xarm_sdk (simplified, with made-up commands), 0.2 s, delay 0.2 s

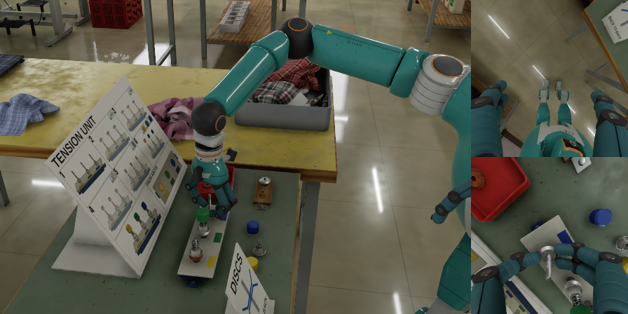R 508 -486 43, 0 0 -100, -22 98 0, 18, tips 0 -20 130, 12 15 131, -12 16 131. L 435 63 284, 0 0 -100, 0 -100 0, 126, tips 0 75 145, 12 -74 147, -12 -74 147. Camera 1033 243 734, -54 -66 -52, -77 63 0
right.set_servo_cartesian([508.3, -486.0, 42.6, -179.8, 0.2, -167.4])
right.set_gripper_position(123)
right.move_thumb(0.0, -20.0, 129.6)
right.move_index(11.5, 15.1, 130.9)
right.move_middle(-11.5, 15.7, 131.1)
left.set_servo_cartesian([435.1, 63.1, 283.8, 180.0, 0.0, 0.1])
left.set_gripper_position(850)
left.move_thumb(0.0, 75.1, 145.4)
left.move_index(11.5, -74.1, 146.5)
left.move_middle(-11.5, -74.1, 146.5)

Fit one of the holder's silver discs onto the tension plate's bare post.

right.set_servo_cartesian([508.3, -486.0, 42.5, -179.8, 0.2, -167.9])
right.set_gripper_position(125)
right.move_thumb(0.0, -21.0, 129.7)
right.move_index(11.5, 16.1, 130.9)
right.move_middle(-11.5, 16.7, 131.1)
left.set_servo_cartesian([435.2, 63.3, 283.8, 180.0, 0.0, 0.1])
